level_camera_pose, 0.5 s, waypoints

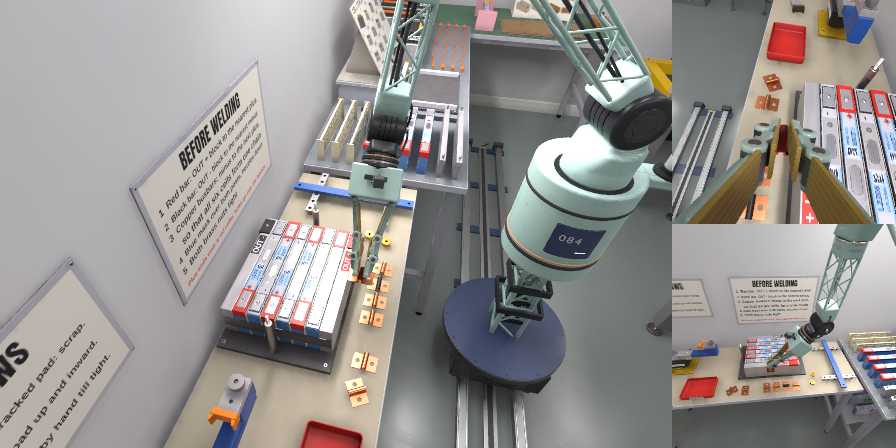R 64 737 608, -16 74 -65, -97 0 24, 12. Camera 904, 0 70 72, 100 0 0
R516684402484574435403500524012

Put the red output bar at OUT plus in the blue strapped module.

R510684430484574435403500524000
